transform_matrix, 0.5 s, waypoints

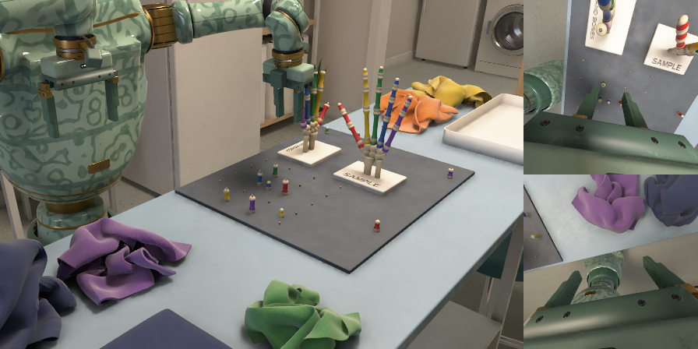R 381 -156 1040, 0 0 -100, 0 -100 0, 110. L 481 306 966, 0 10 -100, 100 2 0, 42. Base. Camera 1238 -661 1391, -59 68 -43, 75 66 2
right matrix: 1.000 0.000 -0.001 0.381 0.000 -1.000 -0.001 -0.156 -0.001 0.001 -1.000 1.040; gripper: 0.110
left matrix: -0.019 1.000 -0.001 0.481 0.995 0.019 0.097 0.306 0.097 0.000 -0.995 0.966; gripper: 0.042
base: 0.000 0.000 0.000

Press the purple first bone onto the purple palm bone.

right matrix: 1.000 0.000 0.000 0.381 0.000 -1.000 0.000 -0.156 0.000 0.000 -1.000 1.040
left matrix: -0.020 1.000 0.004 0.523 0.999 0.020 0.025 0.175 0.025 0.005 -1.000 0.916; gripper: 0.036
